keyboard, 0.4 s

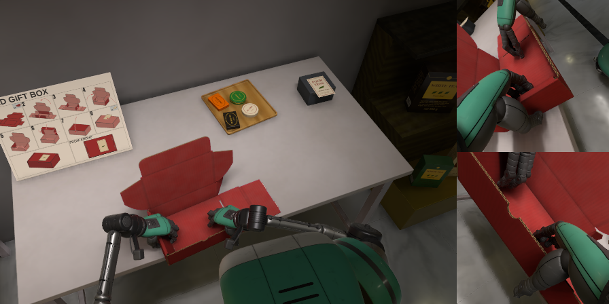R -1 1159 579, -1 100 -1, -78 0 63, 94, tips 15 -7 125, 21 102 125, 3 102 122, -12 98 122, -28 98 106. L -194 1149 538, -1 100 -2, -87 -2 -49, 30, tips 16 -32 123, 21 -76 125, 4 -78 125, -12 -78 121, -27 -77 109. Base. Camera 1174, 1 78 62, 100 -1 0

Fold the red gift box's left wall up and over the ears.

R> x1 L> a4 r1 s2 e1 x30 thumb 1 -13 -7 index -1 12 -3 middle 0 7 -1 ring 0 6 -1 little 0 4 0 B 0 0 0.1
